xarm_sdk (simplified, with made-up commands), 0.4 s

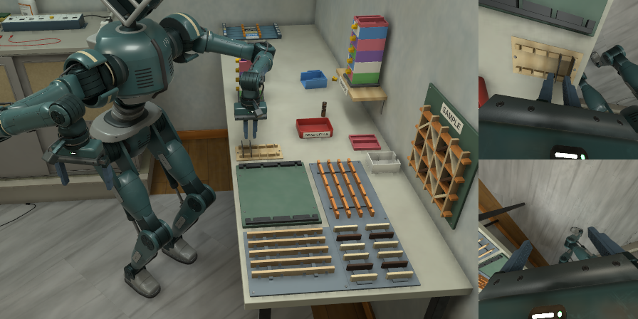R 343 -488 246, 0 0 -100, -90 -43 -1, 110. L 416 139 82, 1 -1 -100, -77 -64 0, 19. Base. Camera 1183 -986 960, -48 65 -59, 81 58 -1
right.set_servo_cartesian([343.3, -488.3, 246.1, -179.7, 0.1, -64.7])
right.set_gripper_position(850)
left.set_servo_cartesian([415.6, 139.0, 82.0, 179.8, -0.7, -50.5])
left.set_gripper_position(145)
base.move(0.0, 0.0, 0.0)

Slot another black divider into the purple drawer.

left.set_servo_cartesian([416.6, 139.7, 63.5, 179.6, -0.2, -50.0])
base.move(-0.1, 0.0, 0.0)
